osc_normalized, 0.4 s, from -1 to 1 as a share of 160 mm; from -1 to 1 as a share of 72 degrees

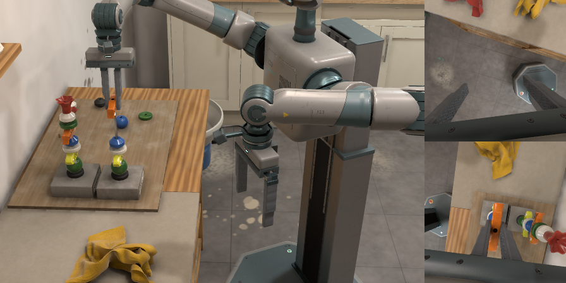R 631 -75 1170, 5 12 -99, 92 -40 0, 20. L 444 478 1148, 0 0 -100, 0 -100 0, 128. Base. Camera 968 1493 2018, -32 -79 -52, -92 38 0

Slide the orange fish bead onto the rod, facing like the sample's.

[0.001, -0.001, -0.012, 0.000, 0.000, 0.000, 1.00, 0.000, 0.000, 0.000, 0.000, 0.000, 0.000, -1.00, 0.000, 0.000, 0.000]
